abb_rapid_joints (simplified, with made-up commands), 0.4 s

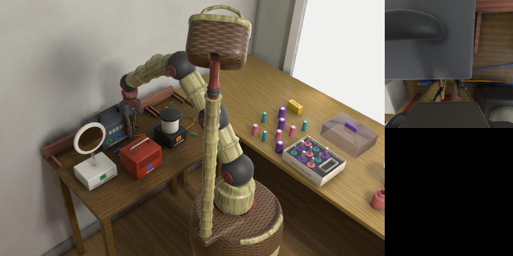R joints -10 37 1 93 6 49 -2, 660 130 836, -3 8 -100, 13 -99 -8, 16. Torso joints 98. Base. Camera -783 827 2221, 61 -45 -65, -58 -81 2
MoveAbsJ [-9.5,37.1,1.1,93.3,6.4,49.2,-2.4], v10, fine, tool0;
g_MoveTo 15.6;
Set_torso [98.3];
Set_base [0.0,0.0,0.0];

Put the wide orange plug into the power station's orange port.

MoveAbsJ [-9.3,37.6,1.0,92.7,7.0,48.6,-2.9], v20, fine, tool0;
g_MoveTo 8.8;
Set_base [0.2,-0.2,0.0];
